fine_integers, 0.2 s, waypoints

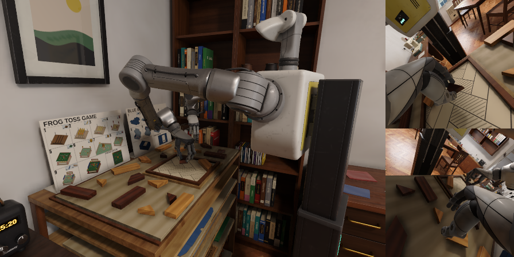R 646 -200 106, -3 2 -100, -70 72 4, 54, tips 13 16 134, 26 86 136, 7 86 135, -11 43 71. L 470 92 87, -4 -2 -100, 97 25 -4, 19, tips 16 -32 133, 26 -68 135, 6 -68 135, -11 -47 60. Base. Camera -177 790 449, 63 -74 -22, -76 -65 1
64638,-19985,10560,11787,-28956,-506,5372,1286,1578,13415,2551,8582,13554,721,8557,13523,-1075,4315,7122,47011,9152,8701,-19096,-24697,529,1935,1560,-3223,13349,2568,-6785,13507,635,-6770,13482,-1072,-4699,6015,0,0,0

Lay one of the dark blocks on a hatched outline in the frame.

64621,-20001,10560,11792,-28953,-506,5368,1319,1583,13419,2550,8601,13555,717,8621,13518,-1072,4298,7088,46284,5155,8720,-23150,-20874,343,454,1361,-4326,13048,2457,-6154,13331,628,-6253,13300,-1071,-4705,6013,-1,-2,-5
